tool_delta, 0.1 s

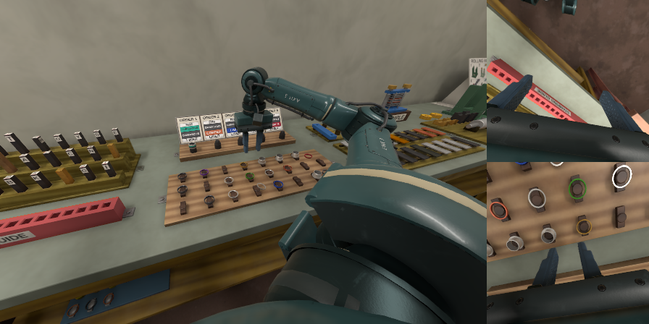R 30 279 483, -1 100 1, -96 0 -29, 33. L -426 126 36, 0 100 0, -67 0 -74, 110. Base. Head -48 35. Camera 333, 0 57 82, 100 0 0

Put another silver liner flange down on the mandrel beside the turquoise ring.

R516473513500501500500 L500500500500500500500 B500500500
